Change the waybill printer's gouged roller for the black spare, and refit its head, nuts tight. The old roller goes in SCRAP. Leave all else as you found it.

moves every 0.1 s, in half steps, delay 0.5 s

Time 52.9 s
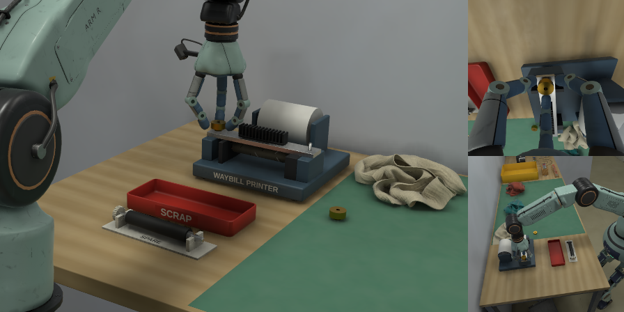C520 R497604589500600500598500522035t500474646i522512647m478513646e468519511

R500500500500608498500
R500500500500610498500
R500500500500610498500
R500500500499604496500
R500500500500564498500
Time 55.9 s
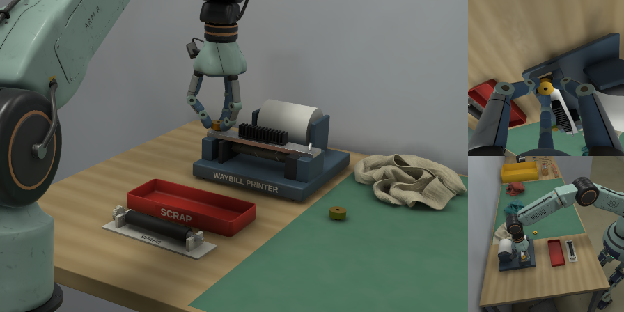C520 R497604589500600500598500520021t500481646i515511646m483509646e468518511

R500498500499390502500
R500498500500390502500
R500498498500392502500
R500498498499392502500
R500498500499390502500i489488493m512494494
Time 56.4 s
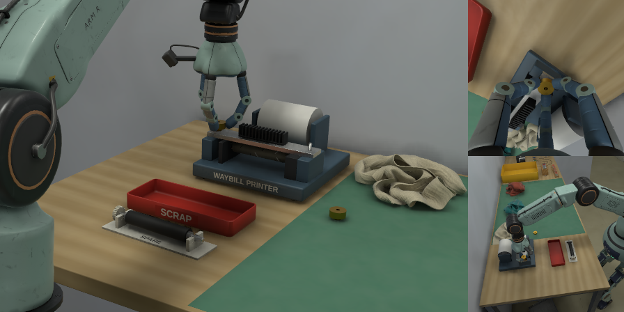C520 R497604589500600500532500595021t500481646i515511646m484509646e467518511

R500498500500390502500
R500498500500388502500
R500498500500392502500
R500498500500390502500
R502498500500390502500
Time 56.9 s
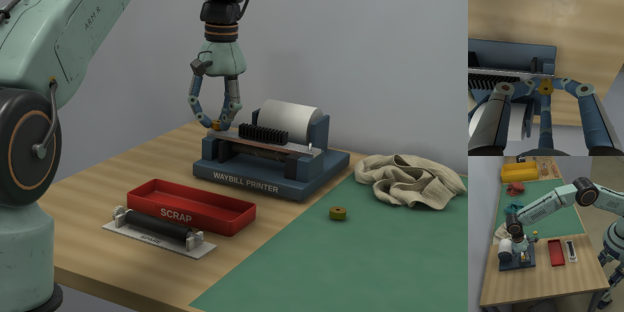C520 R497604589499600500427500569021t500481646i515511646m484509646e468519511

R502498500500390500500
R500498500500390502500
R500498500500398502500
R502498500500436500500
R500498500500476500500
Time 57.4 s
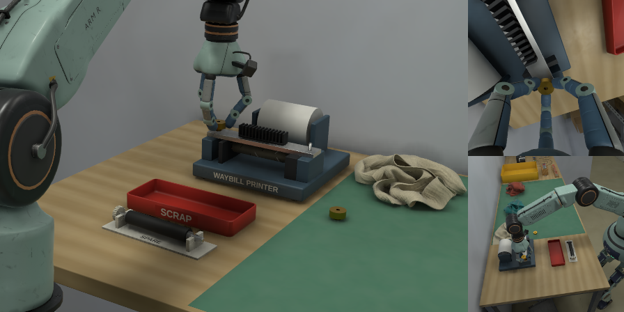C520 R497604589499600500402499482021t500481646i515510647m484509646e468519511

Rm511493495
hold
Rt500509496i491491494m508495496
R502498500500502500500t500503499i497497499m503498499
R502498500500510500500t500499500i501501500m499501500
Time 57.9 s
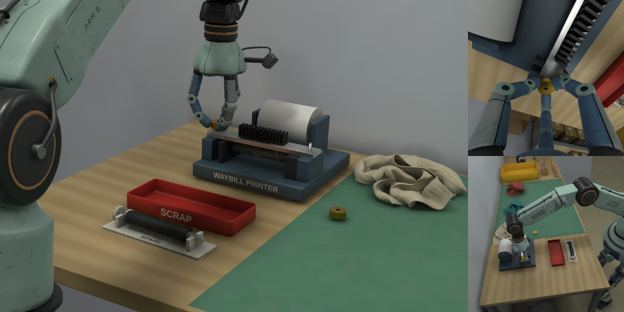C520 R497604589500600500445500416021t500481646i515510647m484510646e468518511

R500500500500548498500t500497500i503501500m498502500
R500500500500590498500t500495500i504502500m496502500
R500500500500608498500t500494500i505502500m495502500
R500500500500610498500t500496500m497501500
R500500500500610498500
R500500500501610498500
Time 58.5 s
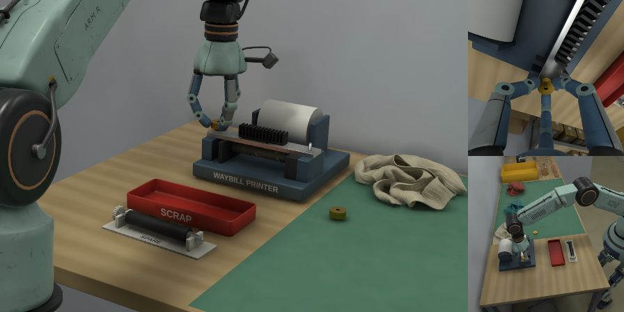C520 R497604589500600500439500421025t500480647i517511647m482511647e468518511

R500500500501612498500
R500500500500610498500
R500500500500608498500
R500500500500610498500
R500500500500612498500i500499500
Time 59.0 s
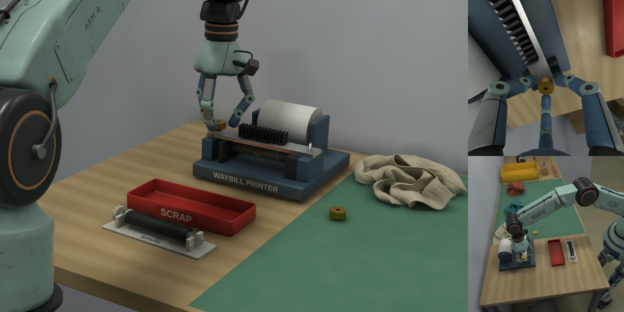C520 R497604589500600500400500509035t500474647i522513647m478513647e468518511

R500502500500608498500
R500500500501610498500
R500500500501610498500
R500500500500612498500
R500500500500612498500
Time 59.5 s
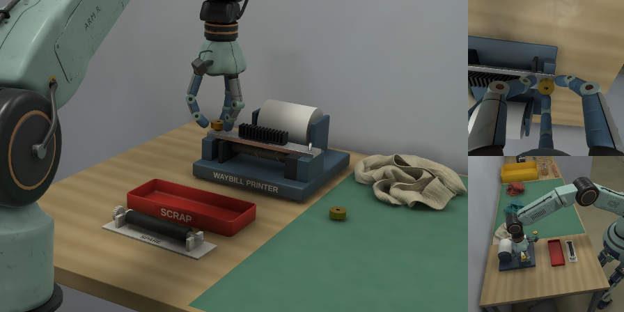C520 R497604589500600500458500591035t500474647i522513647m478513647e468519511

R500500500501610498500
R500500500501610498500
R500500500500610498500
R500500500500610498500
R500500500501610498500
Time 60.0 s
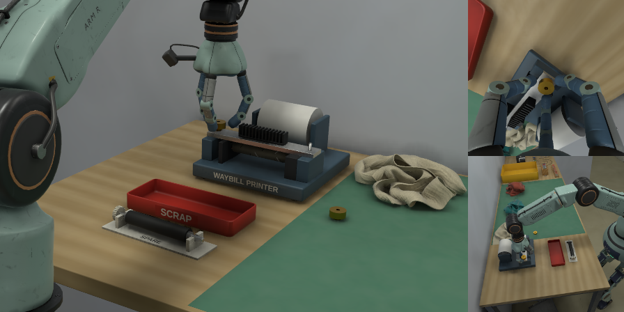C520 R497604589500600500557500582035t500474647i522512647m478513647e468519511

R500500500501612498500
R500500500501612498500
R500500500500608498500
R500500500500610498500
R500500500500612498500
